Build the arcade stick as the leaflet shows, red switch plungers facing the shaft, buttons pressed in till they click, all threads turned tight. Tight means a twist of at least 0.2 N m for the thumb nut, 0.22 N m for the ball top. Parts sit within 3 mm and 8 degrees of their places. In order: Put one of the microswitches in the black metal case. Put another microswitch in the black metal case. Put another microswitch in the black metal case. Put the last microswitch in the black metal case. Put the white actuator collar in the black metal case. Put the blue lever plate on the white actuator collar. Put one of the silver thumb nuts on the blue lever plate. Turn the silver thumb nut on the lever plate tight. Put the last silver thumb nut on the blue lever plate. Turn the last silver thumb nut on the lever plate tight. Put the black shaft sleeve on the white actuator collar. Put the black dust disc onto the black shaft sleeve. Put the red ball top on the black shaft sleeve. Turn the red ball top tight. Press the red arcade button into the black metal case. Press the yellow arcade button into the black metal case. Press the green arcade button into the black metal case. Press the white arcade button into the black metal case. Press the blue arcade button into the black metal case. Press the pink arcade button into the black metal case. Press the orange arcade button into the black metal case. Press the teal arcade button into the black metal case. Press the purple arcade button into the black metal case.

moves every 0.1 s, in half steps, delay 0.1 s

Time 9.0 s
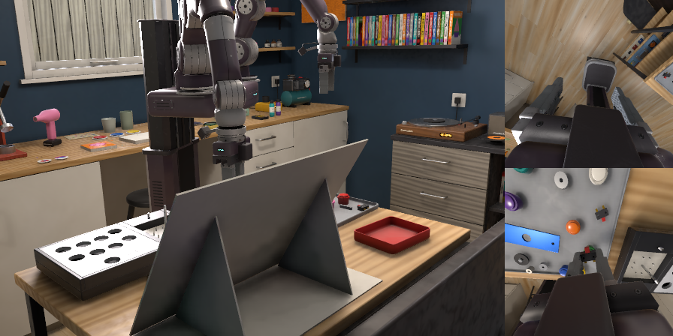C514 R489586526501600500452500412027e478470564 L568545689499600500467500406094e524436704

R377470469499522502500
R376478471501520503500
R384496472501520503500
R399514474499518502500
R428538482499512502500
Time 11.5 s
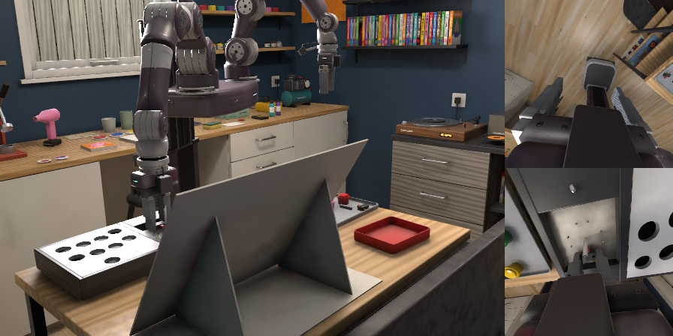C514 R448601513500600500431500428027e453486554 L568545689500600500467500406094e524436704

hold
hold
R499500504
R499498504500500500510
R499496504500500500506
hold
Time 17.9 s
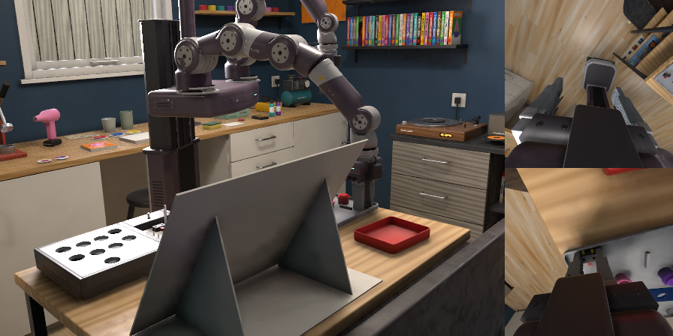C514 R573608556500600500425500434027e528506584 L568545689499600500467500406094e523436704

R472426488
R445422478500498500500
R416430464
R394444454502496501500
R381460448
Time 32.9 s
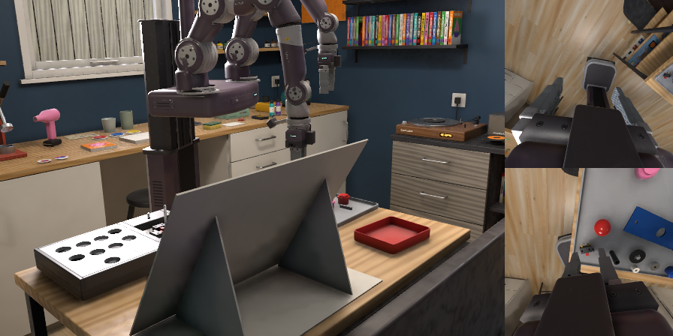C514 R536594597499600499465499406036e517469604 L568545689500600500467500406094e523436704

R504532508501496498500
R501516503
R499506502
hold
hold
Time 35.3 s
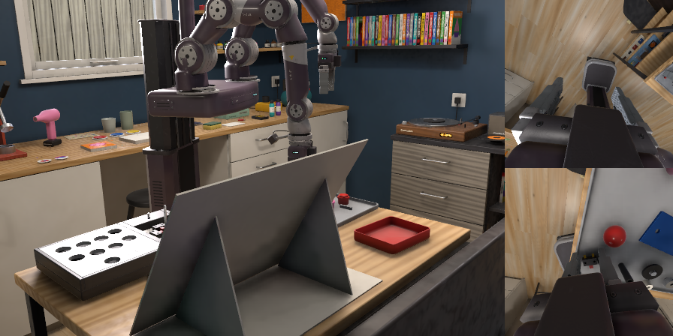C514 R536605598500600500467500405027e523479603 L568545689499600500467500406094e523436704

R497498501
hold
hold
R502498501498492499500
R506496502498484499500
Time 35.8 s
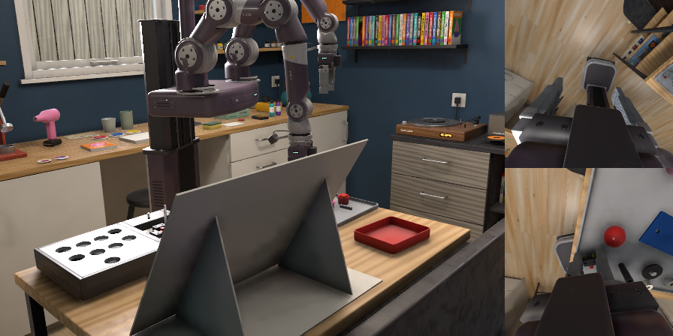C514 R536605598500600500467500406027e523479603 L568545689499600500467500406094e523436704

R509494501500474500500
R506496502500464500500
R505498503500454500500
R505498503500448500500
R503498502500444500500
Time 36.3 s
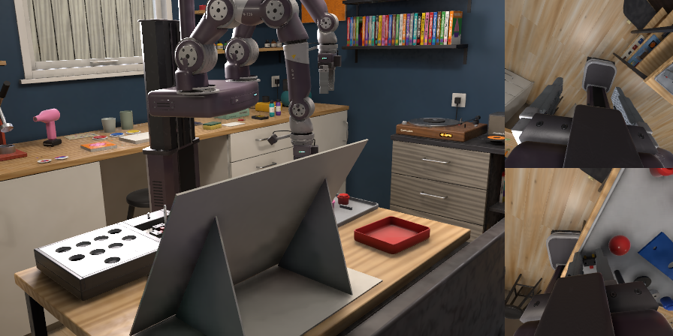C514 R538605598500600500494500400027e523479604 L568545689499600500467500406094e523436704

R501498503500444500500
R499498504500444500500
R498498503498444499500
R496498502498444499500
R496498502500446500500
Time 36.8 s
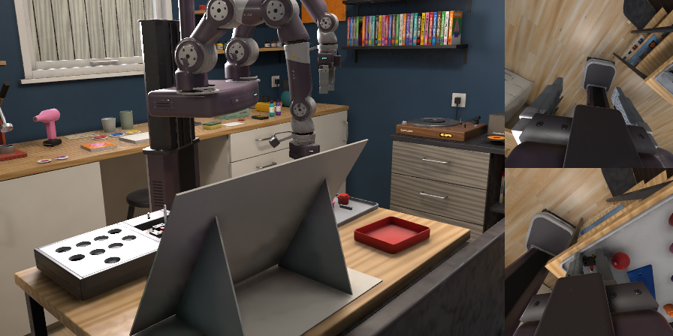C514 R538605599500600500544500410027e524479604 L568545689499600500467500406094e523436704

R496500502500454500500
R496502502500464500500
R497502501500480500500
R497500501500492500511
hold
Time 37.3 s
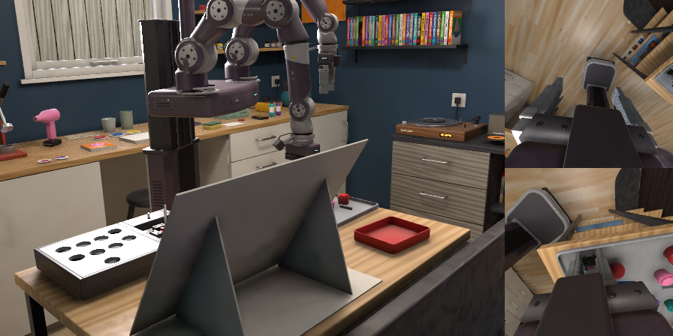C514 R538605599500600500573500432027e524480604 L568545689499600500467500406094e523436704

hold
hold
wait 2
R496498495
R491500492500502500500
R491504492
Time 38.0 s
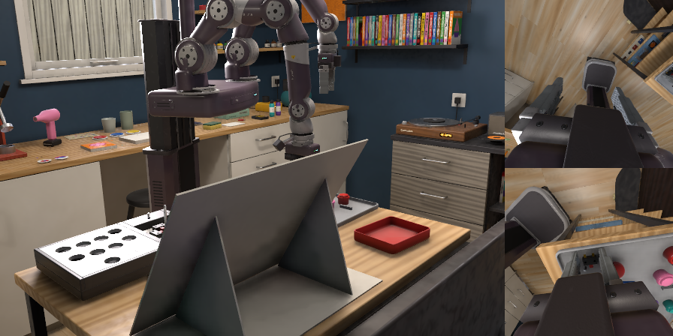C514 R537605599500600500574500433038e523480604 L568545689499600500467500406094e523436704

R493508496
R497510498
R498512499
R497508501
hold
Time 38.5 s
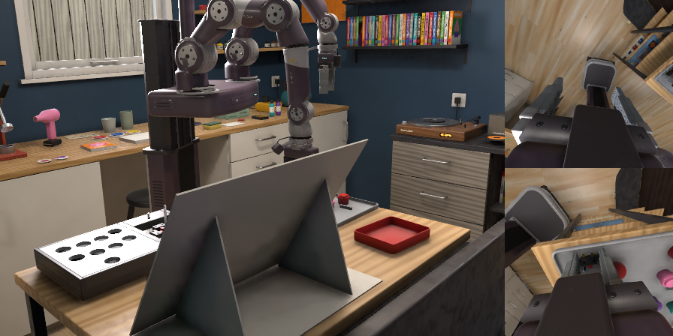C514 R537608598500600500573500432038e524482602 L568545689500600500467500406094e523436704

hold
R497500501
R497496501
R497496501498500499462
hold
hold
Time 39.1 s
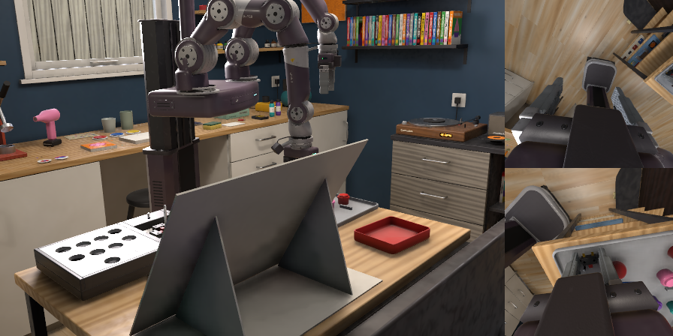C514 R536607598500600500573500432027e524481603 L568545689499600500467500406094e523436704

hold
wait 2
R497476501
R497450498
R489434491
R478432478
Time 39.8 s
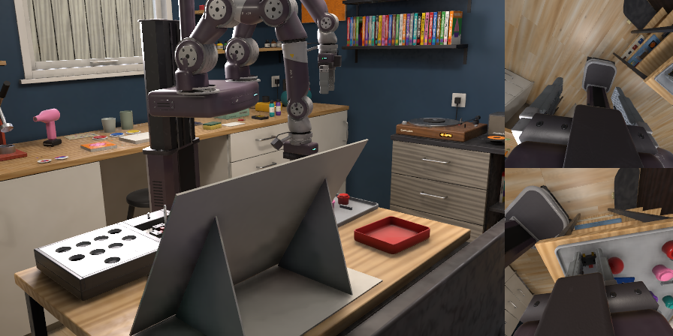C514 R536602597500600500573499432027e522477603 L568545689499600500467500406094e523436704

R456440454
R434454430
R419470413
R411482406
R408490403
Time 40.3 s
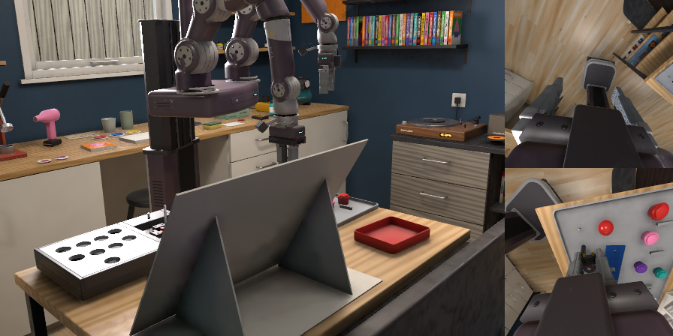C514 R524589584501600500573499432027e509464594 L568545689499600500467500406094e523436704

R408492403
R406492402498502503500
R406492402
R408492403
R408490403
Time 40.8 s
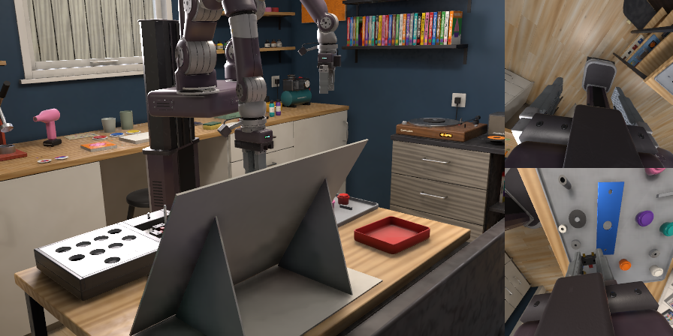C514 R501587559501600501573500432027e490463577 L568545689499600500467500406094e523436704

R407490405
R407490405
R407492405
R409492406
R412496408
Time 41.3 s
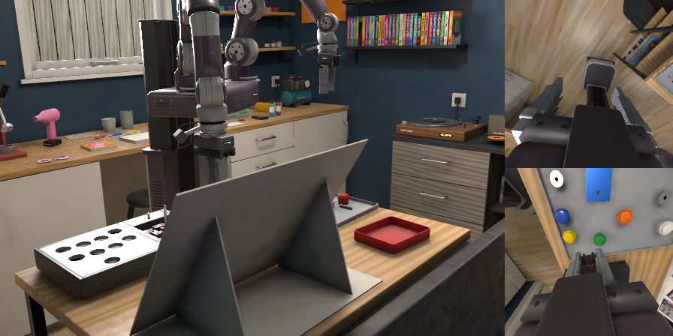C514 R478585534501600501573500432027e472466565 L568545689499600500467500406094e523436704

R419504416
R436520437
R458534458
R478544478
R493544493
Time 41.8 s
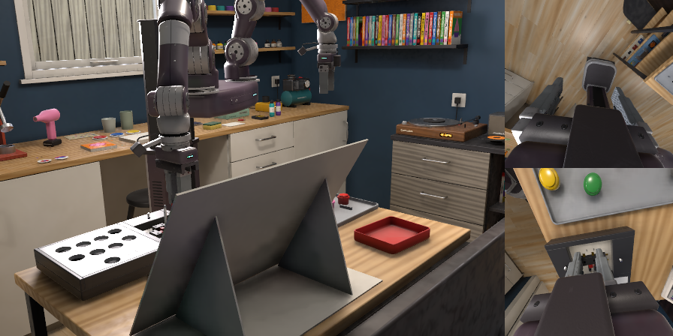C514 R461589515501600501573500432027e461476557 L568545689500600500467500406094e523436704

R497532501
R499516502
hold
hold
hold
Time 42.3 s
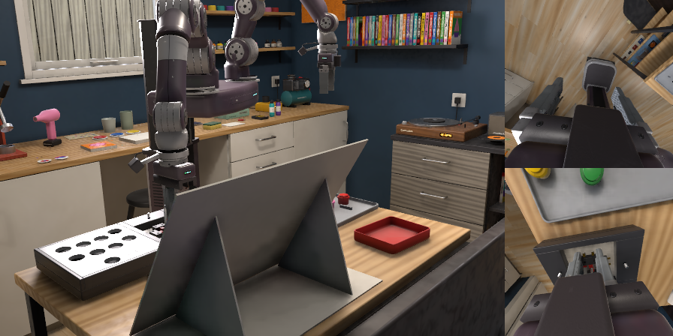C514 R460596513500600500573500431027e460482554 L568545689500600500467500406094e523436704

hold
hold
R501498503
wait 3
R499510502500502500500
R501524503
R499528504
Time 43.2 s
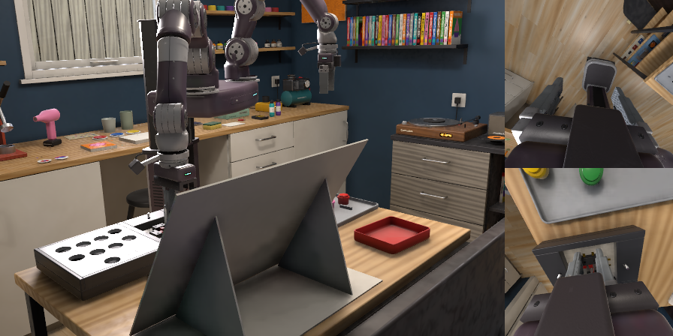C514 R460598513500600501572500431027e461483554 L568545689500600500467500406094e523436704

R499522502
R499512504
R501504503
hold
hold
R501498503
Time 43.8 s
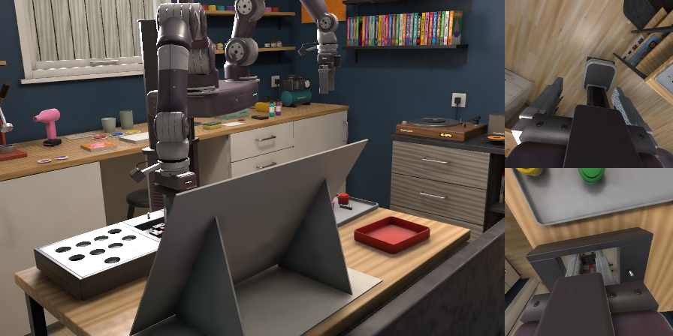C514 R460602513500600500572500431027e461487553 L568545689500600500467500406094e523436704

R501498503500500500510
R501496503500500500506
R499496502
hold
hold
hold
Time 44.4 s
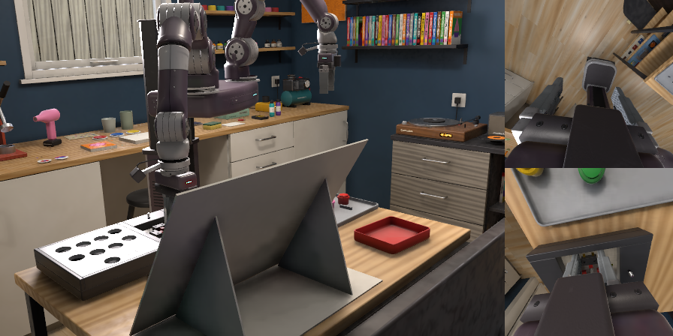C514 R460602513500600501572500431033e461487553 L568545689500600500467500406094e523436704

hold
R501472503
R501444503
R499416502
R499402504
R504408512500508500500
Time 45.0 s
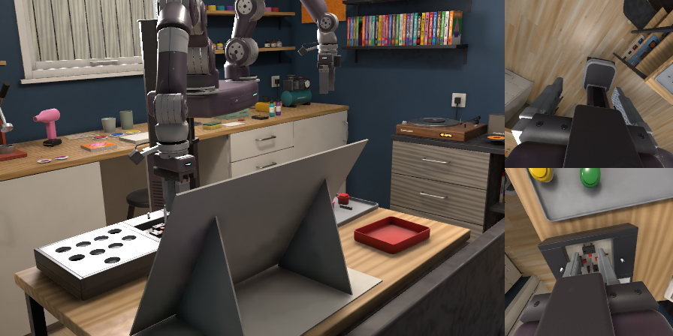C514 R460589513500600500572500431033e461479556 L568545689500600500467500406094e523436704

R514426526500516500500
R531454551503524499500
R549476575503528499500
R562500596501534498500
R568516607501538498500
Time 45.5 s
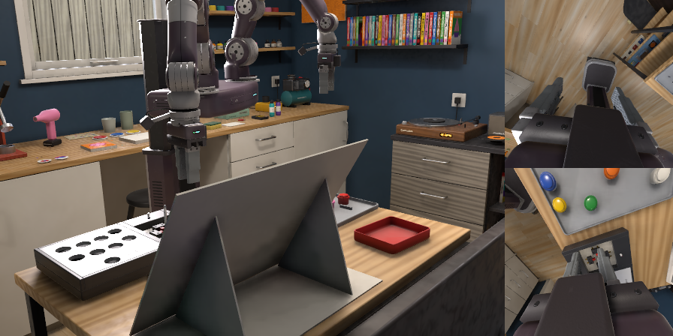C514 R468576525500600500558500419033e464463565 L568545689500600501467500406094e523436704

R569526613501540498500
R569528613501540498500
R571530614501540498500
R571530614501540498500
R569532613501538498500
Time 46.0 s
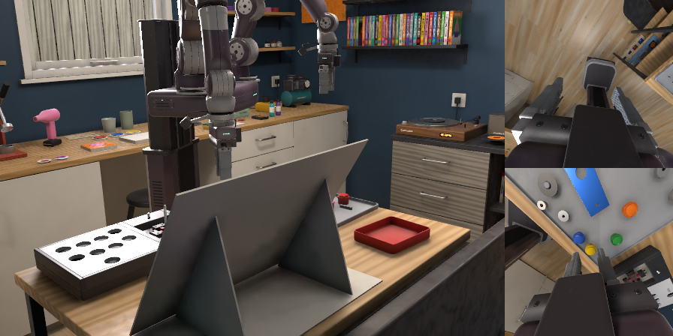C514 R486583554500600499526499403033e477459575 L568545689500600500467500406094e523436704

R567534609502538497500
R558542593504534498500e561534538 Le500500500
R544548575503530499500e550544537 Le501500498
R528548545500518500500e526548534 Le500498500
R513542520500508500500e505544525 Le500498500
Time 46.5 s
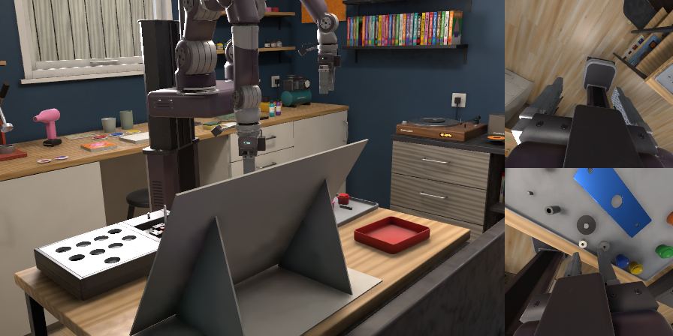C514 R500594577500600500495500400033e495466582 L568545689499600500467500406094e523436704

R506528506
R502512501
R501504498
R500500500
hold
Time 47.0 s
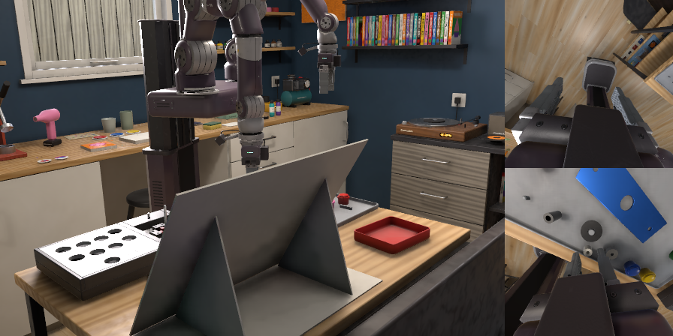C514 R501600578500600500494500400033e497473584 L568545689500600500467500406094e524436704

hold
R499508502
R499516504
R499520504
R501518503
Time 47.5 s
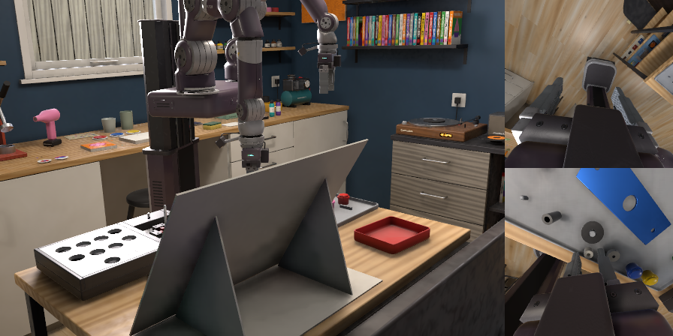C514 R502602579500600500494500400033e497475584 L568545689499600500467500406094e524436704

R499510502
hold
hold
R499498502501500498467
hold
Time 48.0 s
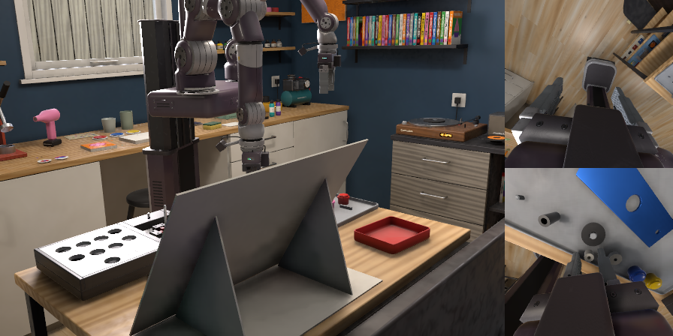C514 R502604579500600500494500400032e497478585 L568545689500600500467500406094e524436704

hold
hold
hold
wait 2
R497476501
R497450498e499452497 Le498500499
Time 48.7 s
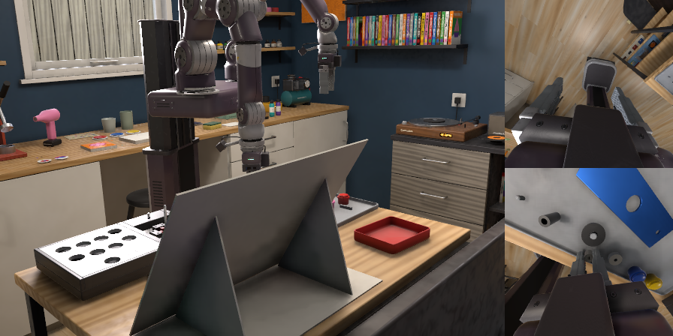C514 R502604579500600500494500400017e495478586 L568545689499600500467500406094e524436704

R487428487e499428480 Le500502500
R475420469e489420466 Le500504500
R459424442e464426460 Le499504502
R441434423499500502500
R431448409
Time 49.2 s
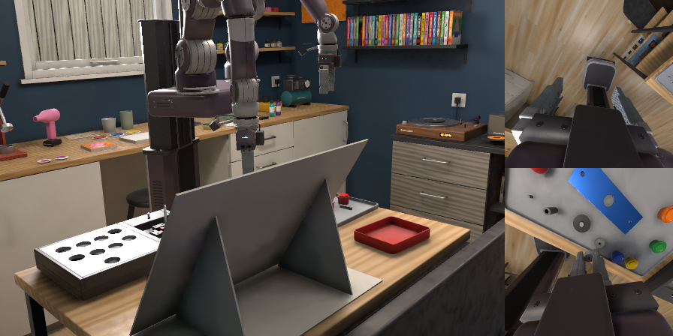C514 R498587572501600500494501400017e490461582 L568545689499600500467500406094e523436704

R425460403
R424468397
R425472396
R426474394
R425474396
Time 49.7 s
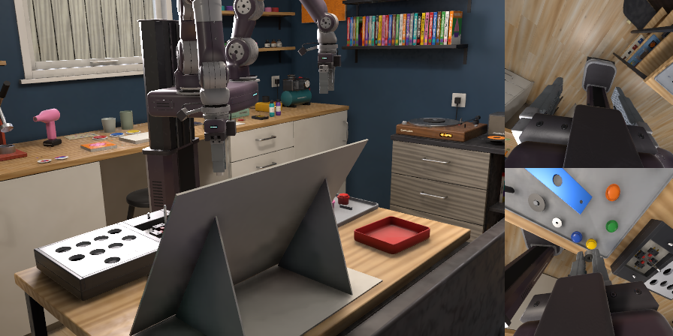C514 R480576546502600500494501400017e473456574 L568545689499600500467500406094e523437704

R425474396
R427474397
R429482401
R436492412
R450510434
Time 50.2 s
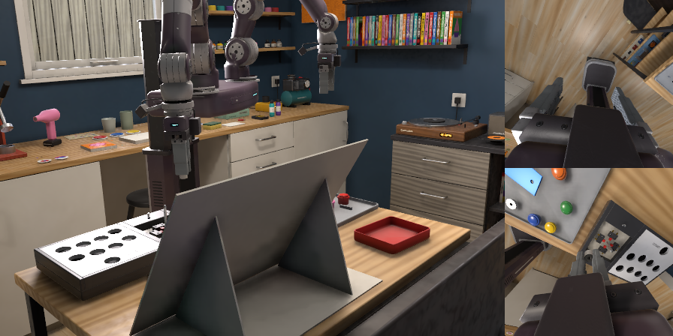C514 R462571518501600501494501400017e461461565 L568545689500600500467500406094e523436704

R466528456
R484540477
R494542494499500502500
R499530502
R499516502
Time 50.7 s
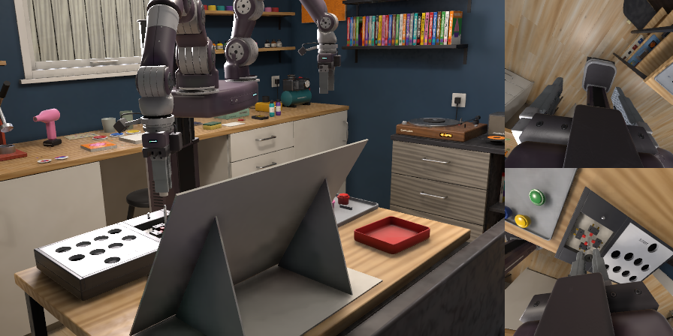C514 R455578508501600500494501400017e457472557 L568545689500600500467500406094e523436704

R499506502
hold
hold
hold
R501504503
R499512502
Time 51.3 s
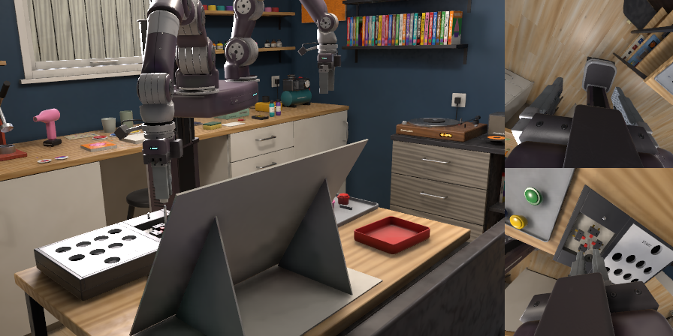C514 R455580507500600500494500400017e457474557 L568545689500600500467500406094e523436704

R499514502
R499510502
hold
R499500504
hold
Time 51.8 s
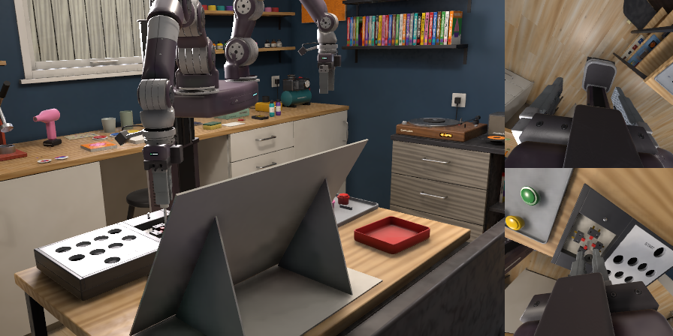C514 R455583507500600500494500400017e457476556 L568545689500600500467500406094e523436704

hold
R499516502
R499532502
R499542502
R499544502
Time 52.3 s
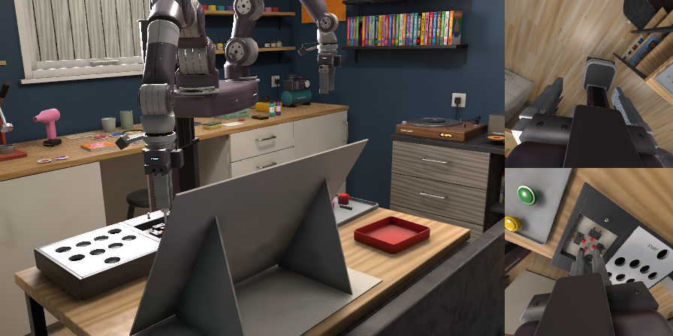C514 R455587508500600500494500400017e457478554 L568545689500600500467500406094e523437704

R499542502
R499538502
R501530503
R501520503
hold
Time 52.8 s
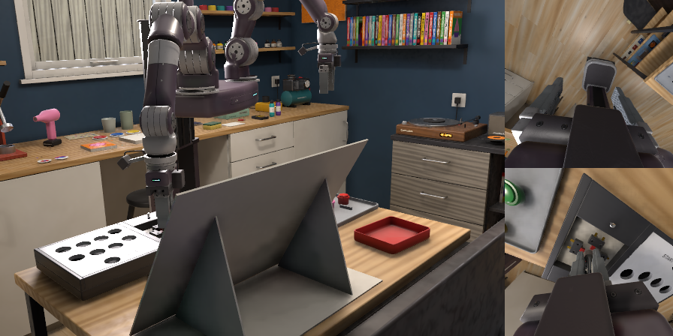C514 R455598508500600501494501400017e457487552 L568545689500600500467500406094e523436704

hold
hold
hold
R499496502500500500510
R499496502500500500506
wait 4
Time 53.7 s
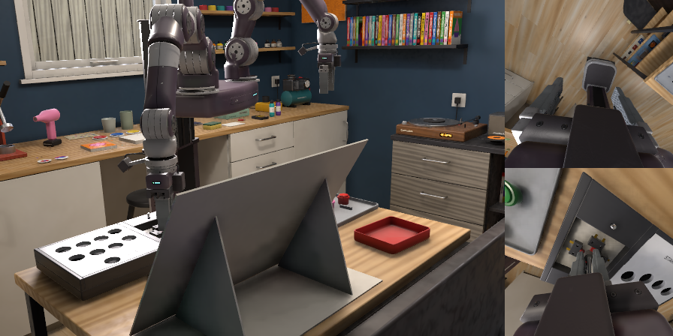C514 R455599507500600500494500400017e457487552 L568545689500600500467500406094e523437704

hold
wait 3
R501472503
R501444503500500500503
R501416503500498500500
R503404507500494500508
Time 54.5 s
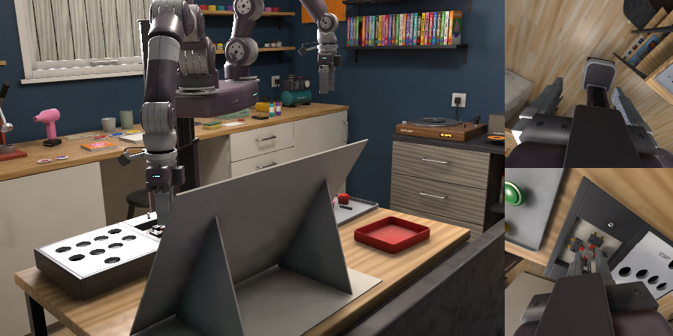C514 R455594507500600500494500400026e457483553 L568545689500600500467500406094e523436704

R516412515500490500500
R535432530500484500511
R562460551502478501500
R585482568503474499513
R600506578501472498500
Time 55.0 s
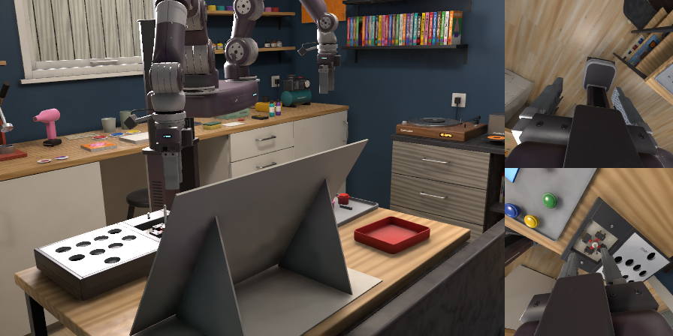C514 R462575513500600499505499400045e462466561 L568545689500600500467500406094e523437704

R604522583501470498507
R604532583501468498500
R604536583501468498500
R603540584501470498500
R603538584501470498500
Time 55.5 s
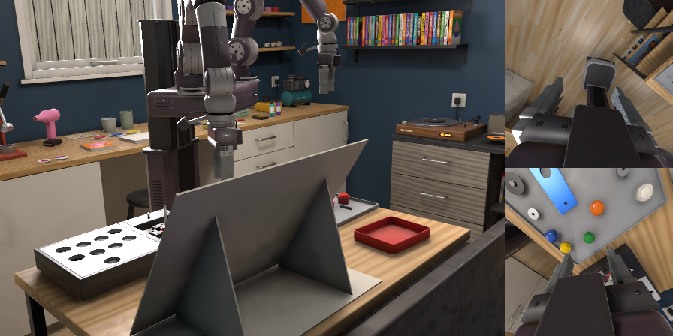C514 R488581534500600500532500405065e478463568 L568545689500600500467500406094e523436704

R601538583501470498500
R599542579501470498500
R584548569501472498500
R565554555501478498500
R540552534499486497500
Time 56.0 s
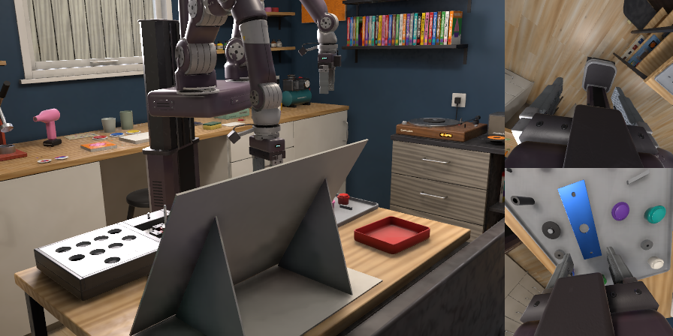C514 R513592554499600500556501417065e498470575 L568545689500600500467500406094e523436704

R520548518
R504532508501498498500
R501518503
hold
hold
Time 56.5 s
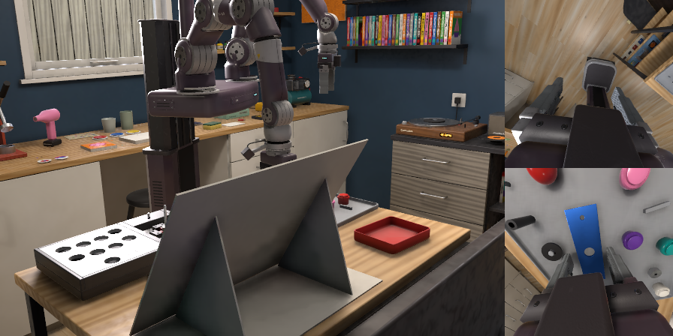C514 R519602558500600500561501421065e505479574 L568545689500600500467500406094e523436704

hold
R497510498498498499500
R495522497
R496526499500498500500
R499518502
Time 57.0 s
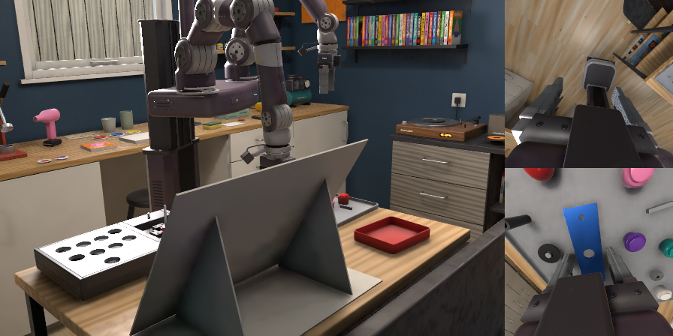C514 R518605558500600500562500421065e505481573 L568545689499600500467500406094e523436704

R500508500
R499502502
hold
hold
R499498502
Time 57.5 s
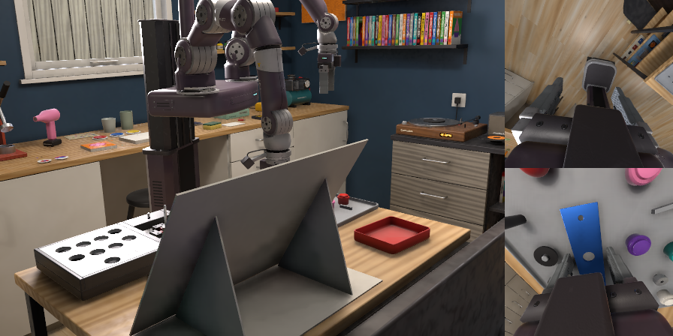C514 R518608557500600500562501422065e506483573 L568545689500600500467500406094e523436704

R499496502498500499460
R499496502498500499460
R499496502500500500460
R499498502500500500490
R499496502500500500490
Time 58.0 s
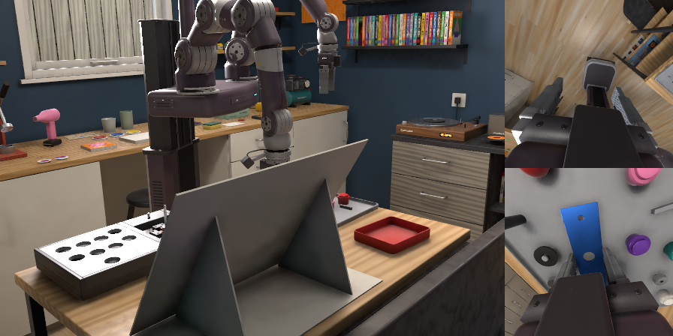C514 R518607557500600500562500422051e506483573 L568545689499600500467500406094e523436704

R499496502500500500490
hold
R499498502
hold
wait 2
R499474502
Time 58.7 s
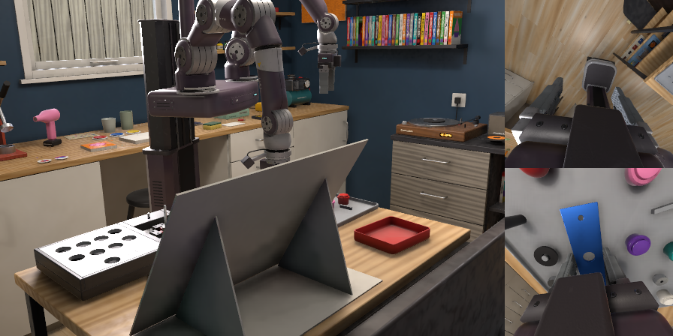C514 R518607557500600500562501422051e506483573 L568545689499600500467500406094e523436704

R497450501498502499500
R491430496498512499500
R481420490500524500500
R458422470502538501500
R434432452502550501500
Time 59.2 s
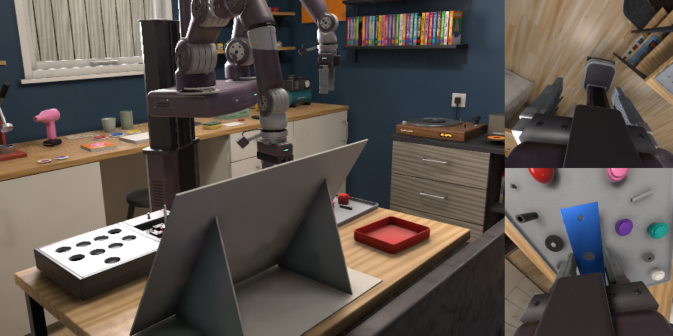C514 R516592555500600499552499415051e501472576 L568545689499600500467500406094e523436704

R413448436502556501500
R401460428500558500500
R396468425500558500500
R398470423499560502500
R396470425501560503500
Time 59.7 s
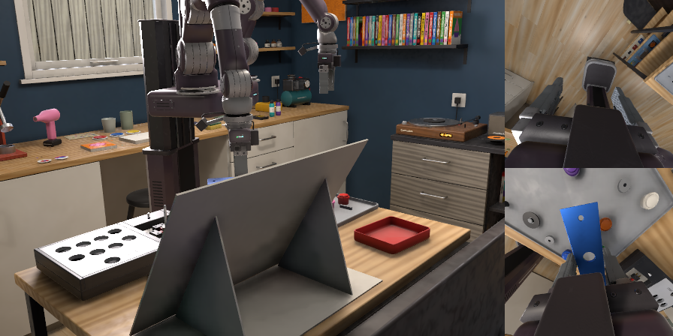C514 R493581538501600500504500400051e483463570 L568545689499600500467500406094e523436704

R396470425499560502500
R396472425499560502500
R396474425499558502500
R400478430499556502500
R409488435499550502500
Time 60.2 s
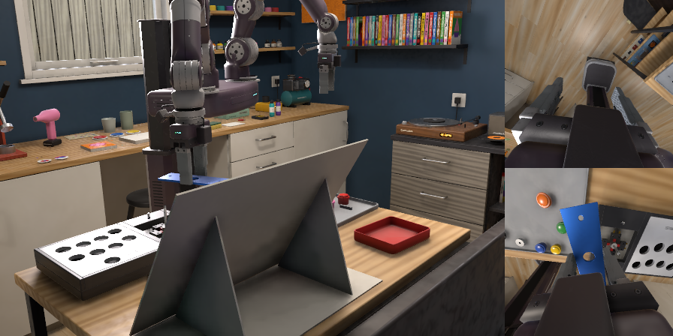C514 R467574517501600500453501412051e466464564 L568545689499600500467500406094e523436704

R429508451499538502500
R453526469499526502500
R477538485499514502500
R492540494
R499530502
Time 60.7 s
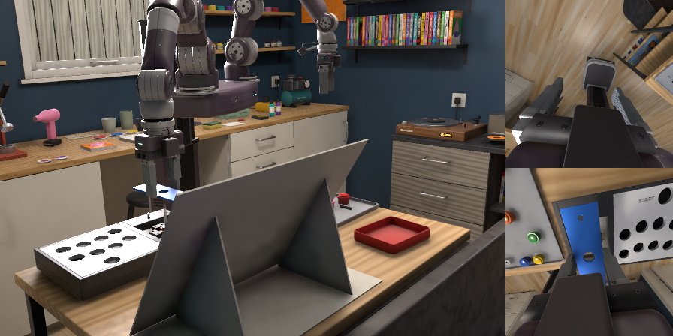C514 R454580508500600501432500427051e457472557 L568545689500600500467500406094e523436704

R499516502
hold
hold
hold
hold
R501512503
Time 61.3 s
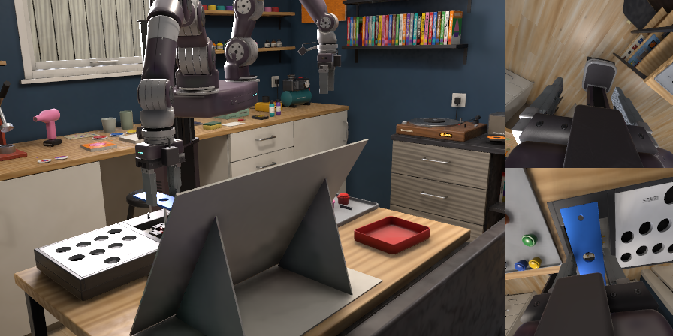C514 R454583507500600500432500427051e457476556 L568545689500600500467500406094e523436704

R501528503
R501540503
R499542502
R499534502
R498522503
